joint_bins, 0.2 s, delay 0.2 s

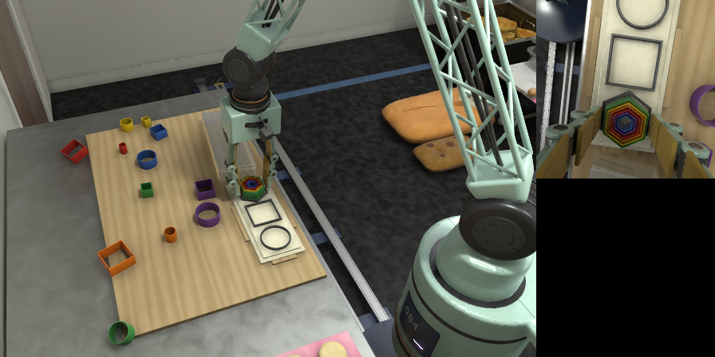R joints 49 25 130 0 25 40, 391 -419 63, 0 0 -100, 100 0 0, 69. Torso joints 23. Base. Camera 683 443 925, -27 -68 -68, -93 35 1

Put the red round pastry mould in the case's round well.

128 125 126 128 134 128 101 128 128 128 128
